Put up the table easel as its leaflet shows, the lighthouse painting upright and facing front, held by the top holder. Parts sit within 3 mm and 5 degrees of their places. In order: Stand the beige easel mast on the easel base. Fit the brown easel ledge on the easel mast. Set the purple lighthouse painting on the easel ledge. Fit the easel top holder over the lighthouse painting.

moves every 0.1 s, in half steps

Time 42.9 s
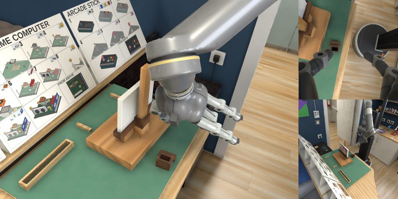C538 R534618382524588541595488470070t500452676i530625657m500546678r470625657e593505389

R512560508490464507500
R511556506492464506500
R512552508493466508500
R510548507493464508500
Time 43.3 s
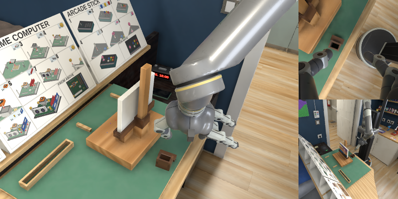C538 R536631384509591540600491498071t500452676i530625657m500546678r470625657e596503391

R507542506494464507500
R504538509497464508500
R502534510499464507500
R502530510499466507500
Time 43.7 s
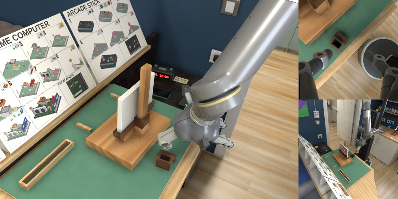C538 R537640385493592538596496526071t500452676i530625657m500546678r470625657e597502393

R500526511500466509500
R499522512501464508500
R497518512503464507500
R497518512504466509500
